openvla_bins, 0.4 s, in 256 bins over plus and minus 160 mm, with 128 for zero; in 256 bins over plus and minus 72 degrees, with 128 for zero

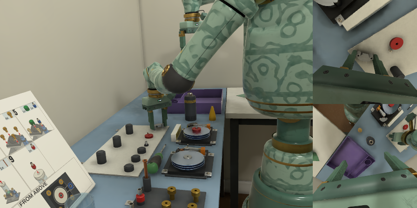R 159 -231 1168, 6 97 23, -75 20 -63, 110. L 8 84 1099, 7 97 25, -86 19 -47, 48. Base. Camera 380, -7 -96 -25

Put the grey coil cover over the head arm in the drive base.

128 128 128 128 128 128 255 128 112 119 128 128 128 89 128 128 128
